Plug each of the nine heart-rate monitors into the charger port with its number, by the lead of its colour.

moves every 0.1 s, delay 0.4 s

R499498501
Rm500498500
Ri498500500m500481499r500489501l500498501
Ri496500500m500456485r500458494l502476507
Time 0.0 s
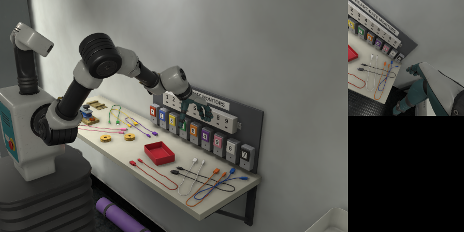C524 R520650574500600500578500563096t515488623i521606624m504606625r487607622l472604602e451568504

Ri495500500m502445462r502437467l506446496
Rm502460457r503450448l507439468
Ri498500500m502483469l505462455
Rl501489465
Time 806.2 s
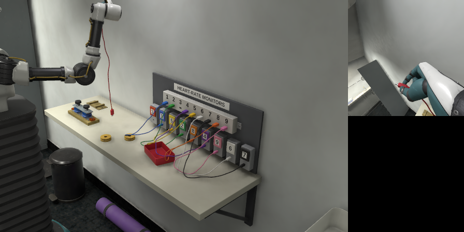C524 R402571747418522552547475585000t517536624i516556625m507545562r490543556l478542551e395636677

R491503539497499519500
R491506538496498519500
R491509536495498518500
R491511535494499518500
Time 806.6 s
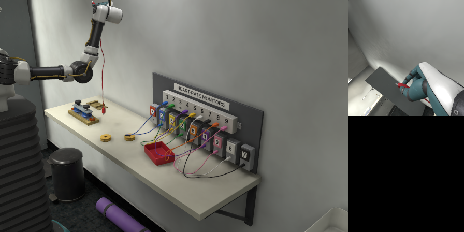C524 R400570763413500549549491587000t517536624i516556625m507545562r490543556l478542551e389638689

R492512532493499516500
R492514530493498516500
R492515527493498514500
R492517525493499513500
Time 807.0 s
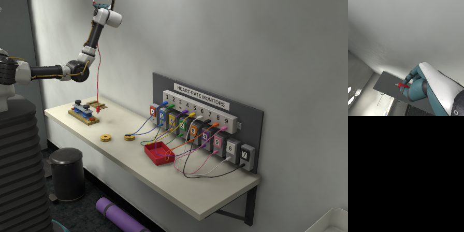C524 R397572778414480547547508588000t517536624i516556625m507545562r490543556l478542551e382640698

R494517523492499512500
R495518520493499511500
R496519516493499510500
R497520513493499509500
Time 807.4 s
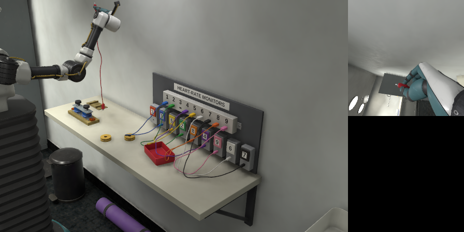C524 R395578790419467548541526587000t517536624i516556625m507545562r490543556l478542551e376641704

R498519511493499507500
R499517509494499506500
R499515507495499505500t501530485
R499513505496499504500
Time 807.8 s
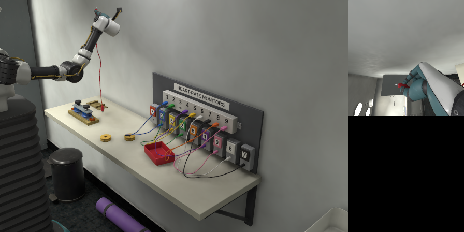C524 R394586798424459550534540585000t516536624i516556625m507545562r490543556l478542551e372644707

R499510503496500503500
R499508502497500502500
R499506502498500501500
R499505502498500501500
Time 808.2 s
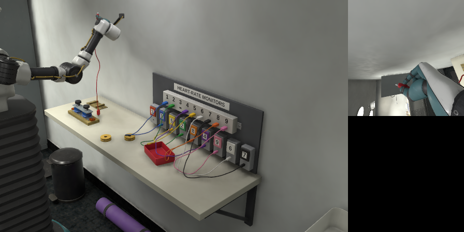C524 R395593801427457552529550582000t516536624i516556625m507545562r490543556l478542551e371645707

R499504501498500501500
R498503501
R498501501499500501500
R498501501
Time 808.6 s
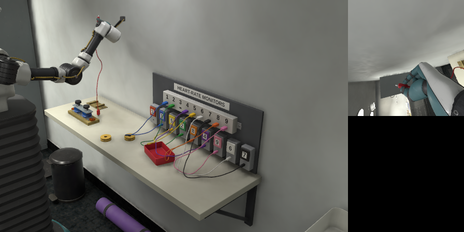C524 R395597802428457554528553580000t515536623i516556625m507545562r490543556l478542551e370646707

hold
R498499500
hold
hold
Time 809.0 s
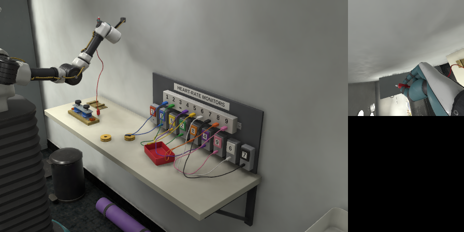C524 R395598803428457555527555579000t515536623i516556625m507545562r490543556l478542551e370647707

hold
hold
R497498499
hold
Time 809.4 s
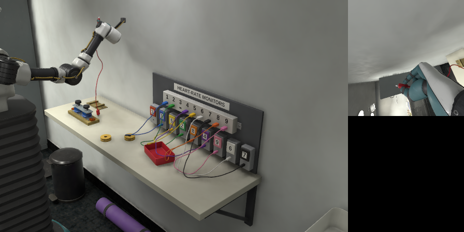C524 R395599803429457555527556579000t514536623i516556625m507545562r490543556l478542551e370647707

hold
hold
hold
hold
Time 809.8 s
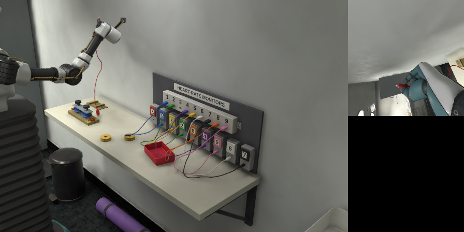C524 R395599803429457555527556579000t514536623i516556625m507545562r490543556l478542551e370647707

hold
hold
hold
R505497495501502497500t504529486
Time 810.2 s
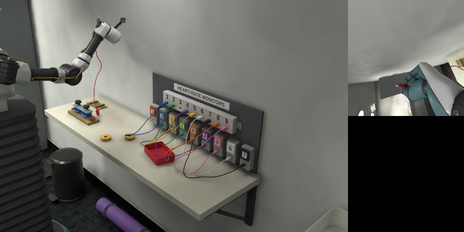C524 R395599803429457555527556579000t514536623i516556625m507545562r490543556l478542551e370647707

R512496489502505493500
R518495484502508490500
R519495482502509489500
R523494480502511487500
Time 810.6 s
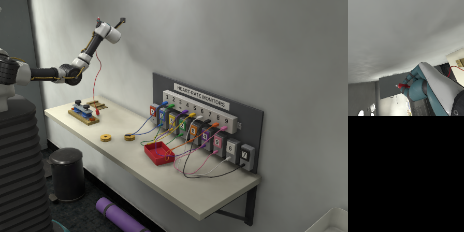C524 R395599803429457555527556579000t514536623i516556625m507545562r490543556l478542551e370647707

R525495477502512486500
R527497475501513485500
R528501473500514485500
R528506473499514485500
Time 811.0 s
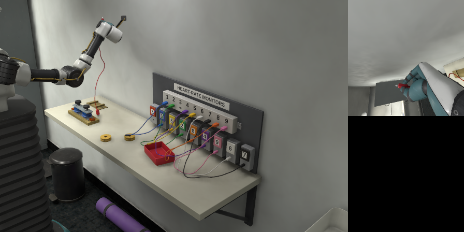C524 R403598796430465562542549576000t515536623i516556625m507545562r490543556l478542551e373649705

R526513473498514485500
R523523474495513485500
R520531474493513485500
R514539476492511486500
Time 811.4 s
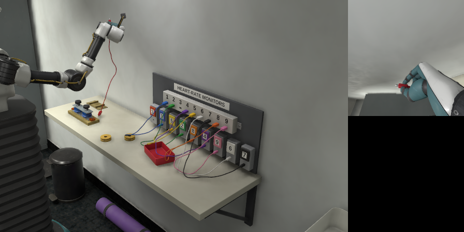C524 R415598786436478574565537567000t515536623i516556625m507545562r490543556l478542551e376652699

R509546478491509487500
R502550480490508488500
R497552480489507489500
R493551481488505490500
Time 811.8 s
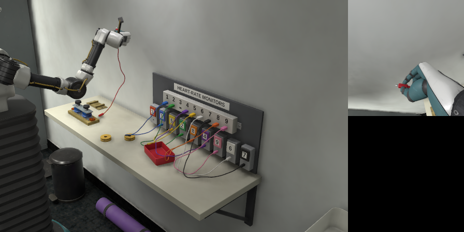C524 R426610776448497586582526551000t515536623i516556625m507545562r490543556l478542551e378660693

R491552480488505490500
R488549478488504490500
R486549477487504491500
R487548476487504492500
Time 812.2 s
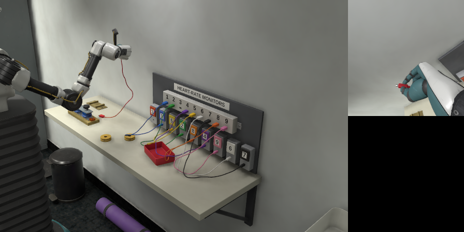C524 R427628769458514590590519539000t515536623i516556625m507545562r490543556l478542551e373673686

R487548476487503493500
R489549476486503494500
R492550478485504494500
R497552480485505495500
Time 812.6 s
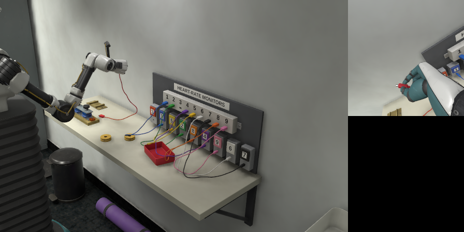C524 R423652759468537587595512529000t515536623i516556625m507545562r490543556l478542551e364686680

R502551483485506496500
R508553486484506495500
R513551490484506494500t505530486
R517550493483506494500
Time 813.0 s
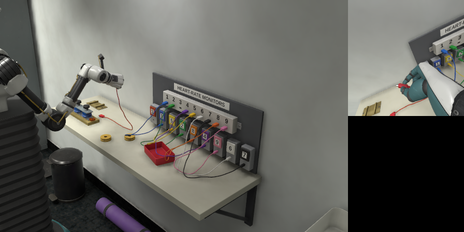C524 R420674749477556580597509522000t515536623i516556625m507545562r490543556l478542551e354695674

R519547495484505493500
R516538498486504493500
R511528500490502494500
R505514501494501497500
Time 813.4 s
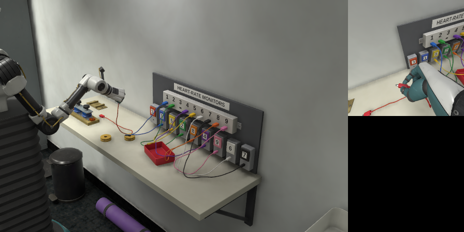C524 R425696743487573567599506513000t515536623i516556625m507545562r490543556l478542551e346699672

hold
hold
hold
hold
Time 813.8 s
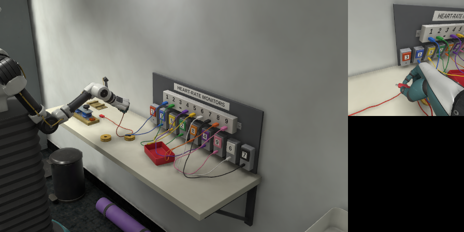C524 R432711741495584554600500508000t516536624i516556625m507545562r490543556l478542551e344699674

hold
R499498501
hold
hold
R499498500
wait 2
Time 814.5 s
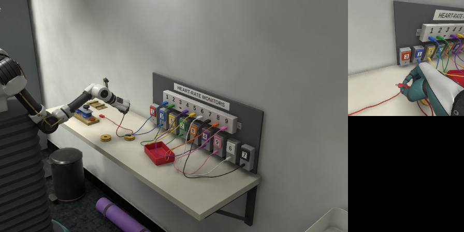C524 R432712741496585553600500508000t516536624i516556625m507545562r490543556l478542551e344698675

R499498499
R499498496500501499500 B501500502
R499498493 B502500505
R500499490500502500500 B503499509
R500499487500502500500 B504499511
R500499483500503500500 B505499513
R500498480500503500500 B507500515
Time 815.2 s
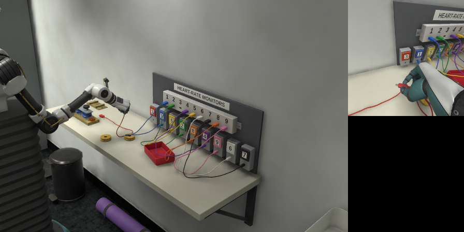C524 R432712741496585553600500507000t516536624i516556625m507545562r490543556l478542551e344698674

R500498478500504500500 B507499518
R501498476500504500500 B508499520
R501499474500504500500 B508499522
R501499471500504500500 B509499523
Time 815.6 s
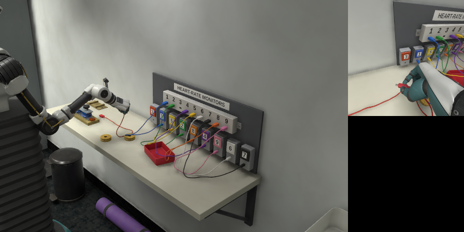C524 R432712741496585553600500507000t516536624i516556625m507545562r490543556l478542551e346700673

R501499471500505500500 B509499523
R500499470500505500500 B510499523
R500498470500505500500 B510499525
R500498470499505500500 B510498525
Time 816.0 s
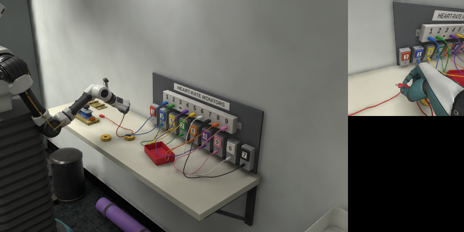C524 R432711741496585553600500507000t516536624i516556625m507545562r490543556l478542551e349702670

R501498470499505500500 B509498525
R501499470500505500500 B509499524
R501499472500504500500 B509499522
R500498474500504500500 B509499521
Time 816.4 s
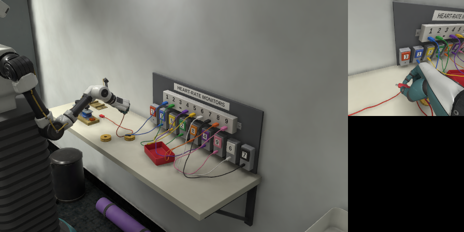C524 R432712741496584553600500507000t516536624i516556625m507545562r490543556l478542551e353704665

R501498477500504500500 B508499519
R501499478500504500500 B507499518
R500499481500503500500 B506499516
R500499483500503500500 B505499514
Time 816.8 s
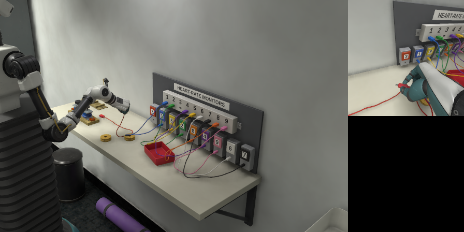C524 R432712741496585553600500507000t516536624i516556625m507545562r490543556l478542551e360704658

R500498487 B504500511
R499498490t503530486 B503500508
R499498494500501500500 B502500505
hold
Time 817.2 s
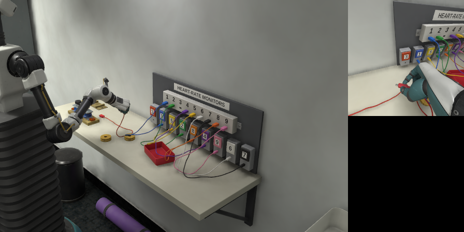C524 R432712741496585553600500507000t516536624i516556625m507545562r490543556l478542551e367701652

hold
hold
R504500501501504501500
R508502502501507501500
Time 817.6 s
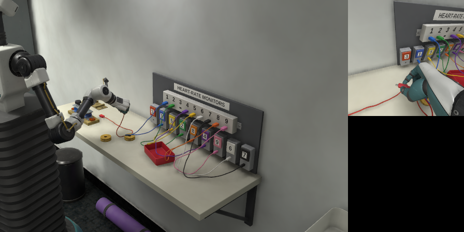C524 R432711741496585553600500508000t516536624i516556625m507545562r490543556l478542551e370699648

R511504503502510501500
R511505503502512501500
R510505503502513502500
R510505502502514502500
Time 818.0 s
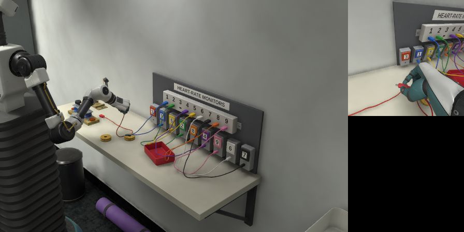C524 R432711741496584554600501506000t516536624i516556625m507545562r490543556l478542551e370699648

R511505502502516502500
R512506502502517502500
R513507503501518501500
R513508503501518501500
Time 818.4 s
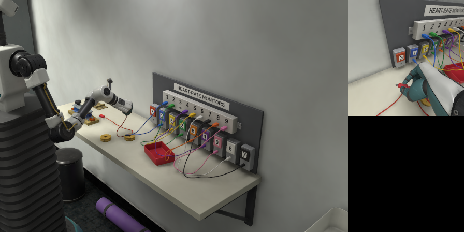C524 R437714742503583556599503490000t516536624i516556625m507545562r490543556l478542551e368701654

R513509503500519500500
R514509503499519500500
R515510504498519500500
R516511504497518499500
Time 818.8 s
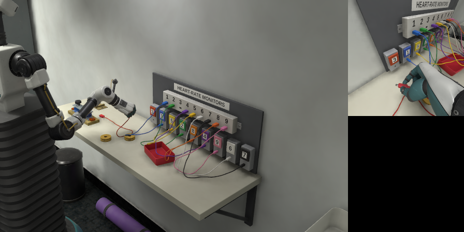C524 R443717742514581556595506468000t516536624i516556625m507545562r490543556l478542551e366703663

R519513505496517498500
R521515505495516498500
R520515505496512499500
R517514505496508500500
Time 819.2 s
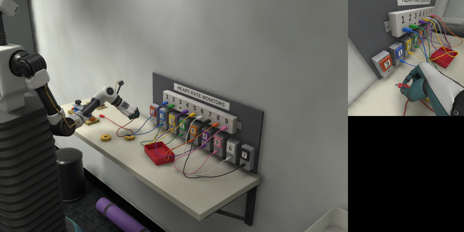C524 R450721743527582550583506444000t516536624i516556625m507545562r490543556l478542551e365704675

R510508502
R503502501
hold
hold
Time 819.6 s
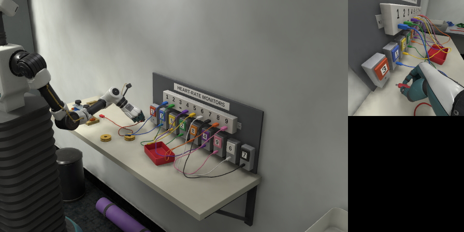C524 R458727745538584538569501428000t516536624i516556625m507545562r490543556l478542551e368701687

hold
R499498500
hold
R500498500
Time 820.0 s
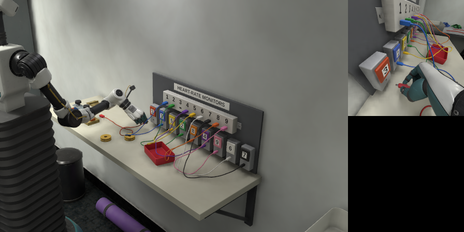C524 R461730746539585535567500426000t516536624i516556625m507545562r490543556l478542551e370699690

hold
hold
hold
R500498501500501500500
R501498503500503500500
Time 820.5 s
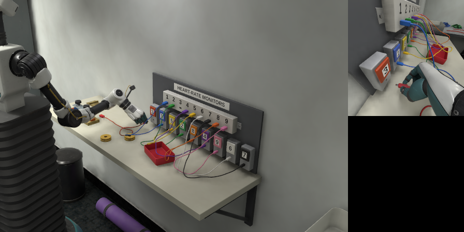C524 R461730746539585535567500426000t516536624i516556625m507545562r490543556l478542551e370699690

R502498504500504500500
R502499504500504500500
R502498503501504499500
R502499503501504499500
R502498503500504500500
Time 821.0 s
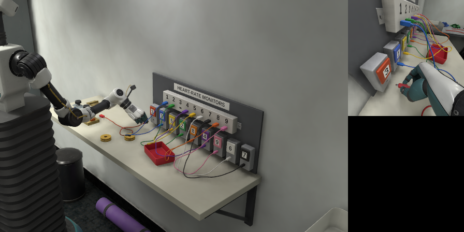C524 R462730746540585534565500424000t516536624i516556625m507545562r490543556l478542551e370698691

R502498503500503500500
R501498503500503500500
R502498503500504500500
R502498504500504500500
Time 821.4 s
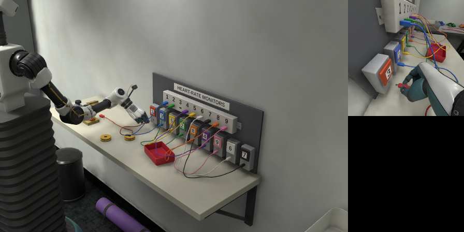C524 R464730748542584533561500421000t516536624i516556625m507545562r490543556l478542551e371697694

R502498503500504500500
R502498503501504500500
R502498503501504499500
R502498503500503499500
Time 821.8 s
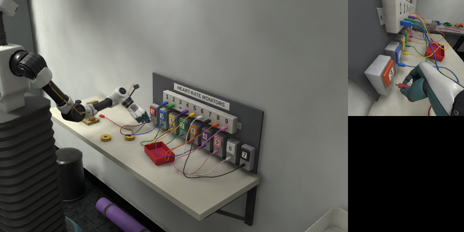C524 R465730749544585530557500418000t516536624i516556625m507545562r490543556l478542551e372695698

R501498503500503500500
R501498502
hold
hold
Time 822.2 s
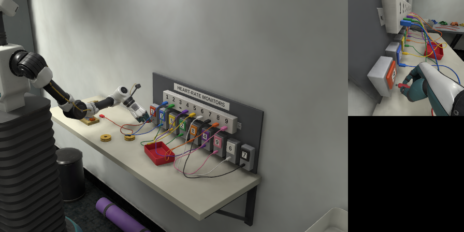C524 R466730750546584529552500415000t516536624i516556625m507545562r490543556l478542551e374693701

hold
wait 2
R498498498
hold
hold
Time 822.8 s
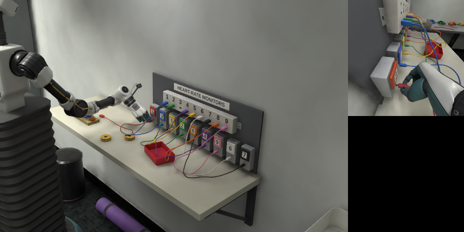C524 R467730751546584528551501414000t516536624i516556625m507545562r490543556l478542551e375691703

R499498500
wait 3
R499498501
R500498501
R501498502
R501498502
R501497502
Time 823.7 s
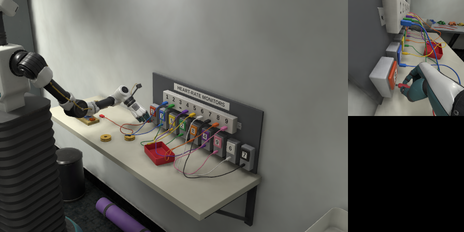C524 R467730751546584528551501414000t516536624i516556625m507545562r490543556l478542551e375691703

R501498502500502500500
R501498503500503500500
hold
hold
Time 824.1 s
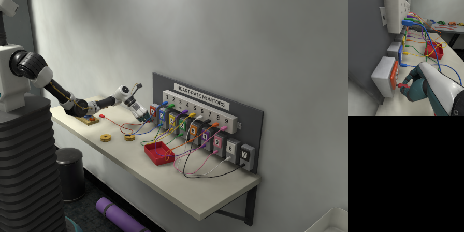C524 R468730751546584528551501414000t516536624i516556625m507545562r490543556l478542551e375691704

hold
hold
R500498502500501499500
R501497503
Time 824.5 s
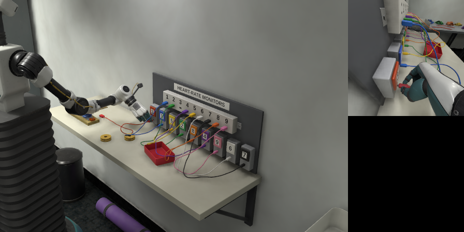C524 R468730752546585526548500412000t514536623i516556625m507545562r490543556l478542551e376689706

R501497503501501500500
R501497503501501500500
R502499503501501499500
R502500503501501499500
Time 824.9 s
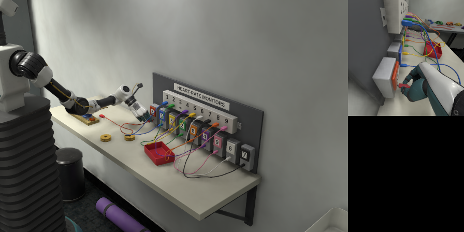C524 R468730752547585526548500412000t514536623i516556625m507545562r490543556l478542551e376689706

hold
R501500504
hold
R501499505501500499500
